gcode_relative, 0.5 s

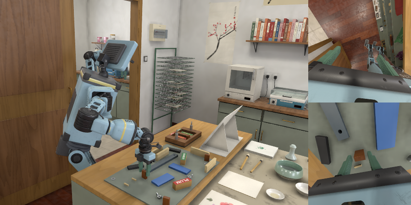R 208 -588 46, 0 0 -100, 42 -91 0, 46. L 305 373 402, 0 0 -100, 0 -100 0, 110. Base. Camera -154 -1679 742, 33 91 -26, 94 -33 4

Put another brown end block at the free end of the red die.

T1 G91 G1 X0.1 Y-0.1 Z5.8 A0.0 B0.0 C0.1 S22.9
